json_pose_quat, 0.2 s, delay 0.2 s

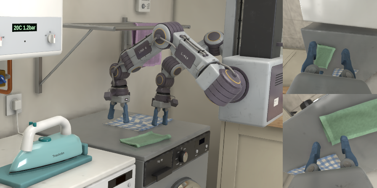R 441 -133 914, 2 10 -99, 20 97 11, 54. L 480 125 973, 0 0 -100, 98 -17 0, 66. Base. Camera -472 1567 1383, 50 -85 -18, -86 -52 4
{"right": {"position": [0.441, -0.133, 0.914], "rotation": [0.006, 0.099, 0.994, 0.053], "gripper": 0.054}, "left": {"position": [0.480, 0.125, 0.973], "rotation": [0.001, 0.766, 0.643, 0.000], "gripper": 0.066}, "base": [0.000, 0.000, 0.000]}

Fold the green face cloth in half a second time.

{"right": {"position": [0.442, -0.132, 0.902], "rotation": [0.006, 0.103, 0.993, 0.054]}, "left": {"rotation": [-0.001, 0.766, 0.643, 0.000]}}
